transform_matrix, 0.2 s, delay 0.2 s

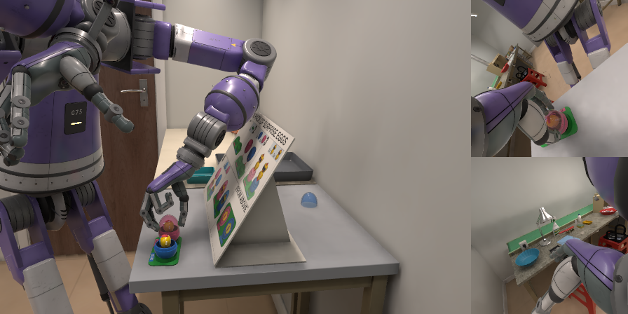R 427 -242 329, 74 -9 -67, -13 -99 0, 96, tips 15 -12 123, 21 106 124, 4 106 125, -13 107 122. L 258 61 52, 22 -13 -97, 67 74 5, 40, tips 16 -19 125, 24 -74 126, 7 -73 126, -10 -43 56. Base. Camera 779 -461 408, -53 80 -27, 83 55 1
right matrix: 0.665 -0.132 0.735 0.427 -0.091 -0.991 -0.095 -0.242 0.741 -0.004 -0.671 0.329; gripper: 0.096; thumb: 0.015 -0.012 0.123; index: 0.021 0.106 0.124; middle: 0.004 0.106 0.125; ring: -0.013 0.107 0.122
left matrix: -0.712 0.667 0.218 0.258 0.656 0.743 -0.131 0.061 -0.249 0.050 -0.967 0.052; gripper: 0.040; thumb: 0.016 -0.019 0.125; index: 0.024 -0.074 0.126; middle: 0.007 -0.073 0.126; ring: -0.010 -0.043 0.056
base: 0.000 0.000 0.000

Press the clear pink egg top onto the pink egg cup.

left matrix: -0.740 0.634 0.223 0.259 0.624 0.772 -0.121 0.060 -0.249 0.050 -0.967 0.049; gripper: 0.025; thumb: 0.016 -0.021 0.124; index: 0.024 -0.072 0.126; middle: 0.007 -0.072 0.126; ring: -0.010 -0.042 0.056
